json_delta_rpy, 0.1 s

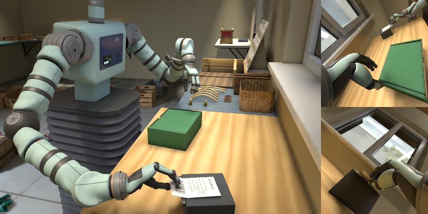R 529 -467 884, 80 32 -50, 47 19 87, 0, tips 14 35 104, 22 43 105, 4 45 105. L 426 56 961, -5 -18 -98, -74 67 -8, 40, tips 13 -13 104, 18 -66 105, 4 -66 105. Base. Camera 688 -958 1279, -34 87 -35, 93 35 -2

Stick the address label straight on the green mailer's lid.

{"right": {"position": {"x": -2.3, "y": -0.7, "z": 10.3}, "rotation": {"roll": 0.2, "pitch": -0.1, "yaw": 0.0}, "grip": 0.01}, "left": {"position": {"x": -0.3, "y": 0.0, "z": 0.2}}}
